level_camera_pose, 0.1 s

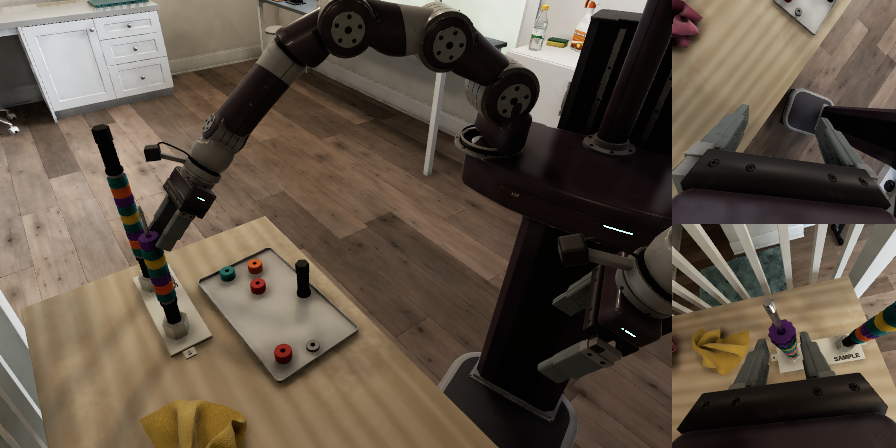R -320 505 645, -56 74 -38, -56 1 83, 44. L 276 436 358, -28 92 28, 47 -12 87, 94. Base. Camera 763, 0 60 80, 100 0 0
R420626411444574462444501583044 L569609339472592528547488587094 B500500500

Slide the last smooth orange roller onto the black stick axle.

R428632418444574463445501584044 L569609339471592528547488587094
